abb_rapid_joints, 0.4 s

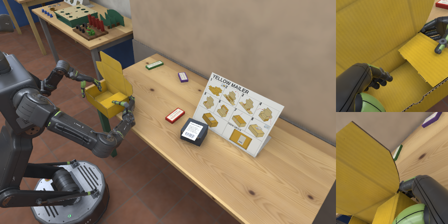R joints 44 49 -78 86 16 26 132, 500 -90 881, -8 100 -5, 99 7 -9, 96, tips 19 -11 122, 21 104 125, 4 107 125, -12 107 121, -28 104 103. L joints 22 18 -36 134 17 -102 49, 381 50 910, -3 -25 -97, -100 9 1, 94, tips 15 8 124, 21 -101 125, 4 -101 125, -12 -102 122, -28 -100 104. Torso joints 417. Base. Camera -10 -1101 1808, 48 54 -69, 75 -66 0
T_ROB_R: MoveAbsJ [43.9,49.1,-77.6,85.7,16.2,25.6,132.4], vmax, fine, tool0;
T_ROB_R: g_MoveTo 96.0;
T_ROB_R: Set_thumb [19.5,-11.0,122.3];
T_ROB_R: Set_index [21.2,104.0,124.8];
T_ROB_R: Set_middle [4.4,106.6,125.0];
T_ROB_R: Set_ring [-12.1,107.1,121.2];
T_ROB_R: Set_little [-27.6,103.7,102.6];
T_ROB_L: MoveAbsJ [22.0,17.9,-35.9,134.5,17.0,-102.3,49.4], vmax, fine, tool0;
T_ROB_L: g_MoveTo 93.8;
T_ROB_L: Set_thumb [15.1,7.7,124.1];
T_ROB_L: Set_index [21.1,-101.0,125.4];
T_ROB_L: Set_middle [4.1,-101.1,125.3];
T_ROB_L: Set_ring [-12.2,-101.9,121.5];
T_ROB_L: Set_little [-28.0,-100.1,104.4];
Set_torso [416.9];
Set_base [0.0,0.0,0.0];

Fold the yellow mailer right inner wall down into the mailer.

T_ROB_R: MoveAbsJ [43.5,48.7,-77.4,84.9,16.2,26.0,131.9], vmax, fine, tool0;
T_ROB_R: Set_thumb [13.0,-7.6,122.5];
T_ROB_R: Set_index [21.2,106.9,123.8];
T_ROB_R: Set_middle [3.8,105.9,125.1];
T_ROB_R: Set_ring [-12.1,106.7,121.4];
T_ROB_R: Set_little [-27.6,104.4,102.5];
T_ROB_L: MoveAbsJ [18.8,12.7,-38.1,131.3,13.9,-87.7,52.0], vmax, fine, tool0;
T_ROB_L: Set_thumb [15.2,7.7,124.1];
T_ROB_L: Set_index [21.1,-100.1,125.2];
T_ROB_L: Set_middle [3.8,-101.7,125.6];
T_ROB_L: Set_ring [-12.2,-101.6,121.5];
T_ROB_L: Set_little [-28.1,-100.7,104.3];
Set_base [0.1,0.0,0.0];
